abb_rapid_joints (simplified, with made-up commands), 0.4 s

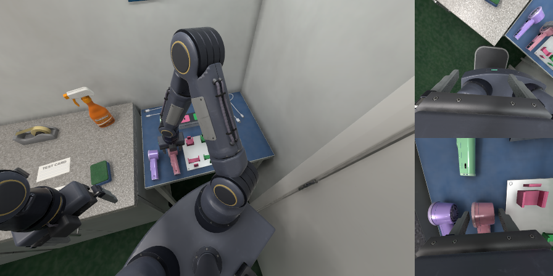R joints -8 38 -11 123 -41 15 65, 404 -188 40, 14 6 -99, -46 -88 -12, 64. L joints -35 -6 4 121 -16 78 45, 252 125 308, 0 0 -100, 2 -100 0, 110. Torso joints 537. Base. Head -45 58. Camera 21 -49 736, 38 -38 -85, -71 -71 0
T_ROB_R: MoveAbsJ [-7.8,37.9,-11.1,122.6,-40.6,14.9,64.8], v10, fine, tool0;
T_ROB_R: g_MoveTo 63.9;
T_ROB_L: MoveAbsJ [-35.3,-6.1,3.8,121.3,-15.5,78.2,45.0], v10, fine, tool0;
T_ROB_L: g_MoveTo 110.0;
Set_torso [536.6];
Set_base [0.0,0.0,0.0];
Set_head [-45.0,57.7];

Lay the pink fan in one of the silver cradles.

T_ROB_R: MoveAbsJ [-8.6,40.2,-12.6,122.2,-41.3,12.6,65.7], v30, fine, tool0;
Set_base [0.1,0.0,0.0];
Set_head [-44.9,57.7];
